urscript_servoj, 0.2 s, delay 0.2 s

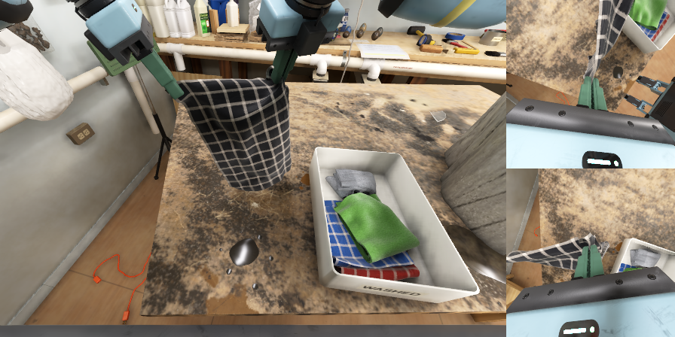R joints 138 22 -84 86 -85 88 -138, 563 -51 340, 37 17 -91, 41 -91 0, 2. L joints 131 39 -74 95 110 -93 -7, 506 135 338, 13 -35 -93, -94 -35 0, 2. Torso joints 426. Base. Head 0 47. Camera 183 0 484, 68 0 -73, 0 -100 0
servoj([2.4046, 0.3803, -1.4695, 1.5035, -1.4901, 1.5278, -2.4027]) # right
rq_move(249) # right
servoj([2.2862, 0.6742, -1.2904, 1.6536, 1.9125, -1.6172, -0.1269]) # left
rq_move(251) # left
set_torso([0.426])
set_base([0.000, 0.000, 0.0000])
set_head([-0.0005, 0.8208])

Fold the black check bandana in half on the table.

servoj([2.4051, 0.3802, -1.4699, 1.5039, -1.4907, 1.5288, -2.4027]) # right
rq_move(253) # right
servoj([2.2865, 0.6750, -1.2902, 1.6543, 1.9125, -1.6175, -0.1258]) # left
rq_move(255) # left
set_head([-0.0005, 0.8233])
